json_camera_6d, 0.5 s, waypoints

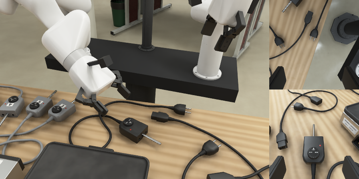R -56 34 657, 69 71 -12, -60 47 -65, 89. L 207 -134 605, -25 79 56, -11 -60 80, 89. Camera 501, 0 -81 -59
{"right": {"position": [-0.056, 0.034, 0.657], "rotation": [0.404, -0.526, -0.748, -0.595, 0.470, -0.652], "gripper": 0.089}, "left": {"position": [0.207, -0.134, 0.605], "rotation": [-0.963, -0.136, -0.231, -0.107, -0.595, 0.796], "gripper": 0.089}}

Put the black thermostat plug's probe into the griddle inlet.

{"right": {"position": [-0.010, 0.104, 0.667], "rotation": [0.400, -0.529, -0.749, -0.598, 0.469, -0.650], "gripper": 0.089}, "left": {"position": [0.207, -0.134, 0.605], "rotation": [-0.963, -0.135, -0.231, -0.108, -0.595, 0.796], "gripper": 0.089}}
